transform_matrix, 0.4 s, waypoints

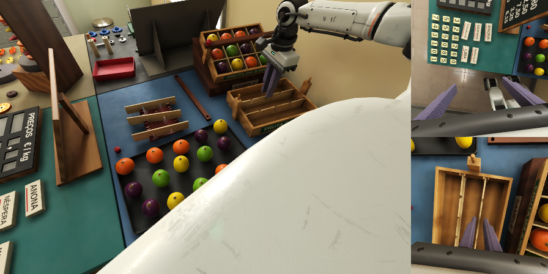R 391 -594 63, -1 0 -100, 93 -38 -1, 20. L 364 248 280, 0 0 -100, 0 -100 0, 128. Base. Head -42 52. Camera 126 -50 510, 46 -41 -79, -67 -74 0
right matrix: 0.375 0.927 -0.006 0.391 0.927 -0.375 0.002 -0.594 -0.001 -0.006 -1.000 0.063; gripper: 0.020
left matrix: 1.000 0.002 0.000 0.364 0.002 -1.000 0.000 0.248 0.000 0.000 -1.000 0.280; gripper: 0.128
base: 0.000 0.000 0.000
head: -0.732 0.908

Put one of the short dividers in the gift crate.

right matrix: 0.375 0.927 -0.004 0.430 0.927 -0.375 0.001 -0.534 -0.001 -0.004 -1.000 0.101
left matrix: 1.000 0.002 0.000 0.364 0.002 -1.000 -0.001 0.249 0.000 0.001 -1.000 0.279
head: -0.730 0.908
